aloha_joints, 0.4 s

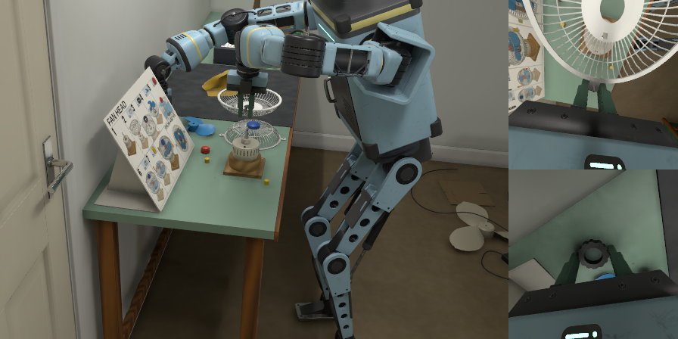R joints 98 19 -108 42 -82 67 -126, 632 -255 15, 0 0 -100, -53 -85 1, 53. L joints 127 33 -107 118 -81 77 -24, 400 117 221, 1 0 -100, -96 28 0, 17. Torso joints 460. Base. Camera 733 1821 991, -19 -86 -48, -98 18 6
[2.213, 0.578, -1.869, 2.068, -1.418, 1.342, -0.424, 0.16, 1.702, 0.337, -1.878, 0.728, -1.425, 1.172, -2.192, 0.48, 0.460, 0.000, 0.000, 0.000]

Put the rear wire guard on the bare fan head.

[2.108, 0.656, -1.950, 2.058, -1.561, 1.272, -0.490, 0.00, 1.702, 0.338, -1.878, 0.730, -1.425, 1.172, -2.192, 0.39, 0.460, 0.000, 0.000, 0.000]
